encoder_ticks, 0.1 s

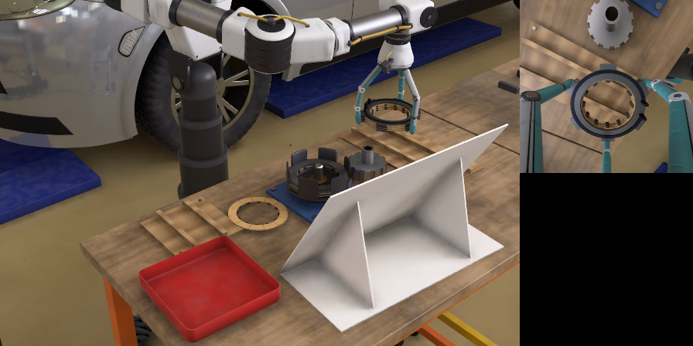R joints 80 -7 -83 67 -104 93 83, 473 224 77, 0 -1 -100, -98 18 0, 140, tips 0 -74 200, 66 40 200, -67 40 200. Torso joints 400. Base. Camera 1372 -1108 906, -61 59 -53, 71 71 -3
2954,1972,1101,2810,870,3108,2994,140,0,-74,200,66,40,200,-67,40,200,400,0,0,2048

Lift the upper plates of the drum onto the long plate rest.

2930,1959,1079,2789,850,3077,2963,126,0,-35,200,11,8,196,-12,10,197,400,0,0,2048
